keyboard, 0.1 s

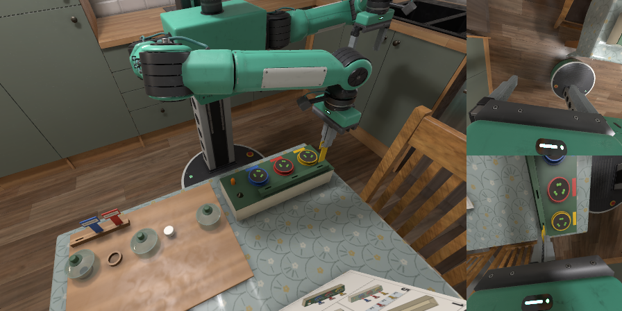R 230 448 483, 1 100 0, -41 0 91, 2. L 434 351 835, 1 100 0, -91 1 -42, 110. Camera 635, -4 71 70, 100 6 0

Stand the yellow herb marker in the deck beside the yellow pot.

R> f2 x2
